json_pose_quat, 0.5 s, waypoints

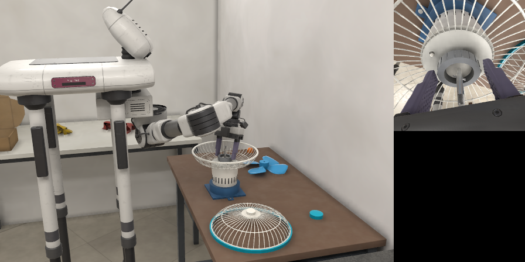R 536 -57 161, -22 -17 -96, 63 -77 0, 66. Base. Camera 56 -1466 710, 24 93 -29, 97 -25 -1
{"arm": {"position": [0.536, -0.057, 0.161], "rotation": [0.046, 0.932, 0.334, -0.132], "gripper": 0.066}, "base": [0.000, 0.000, 0.000]}

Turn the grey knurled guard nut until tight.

{"arm": {"position": [0.533, -0.057, 0.161], "rotation": [0.067, 0.592, 0.801, -0.051]}, "base": [0.000, 0.000, -0.001]}
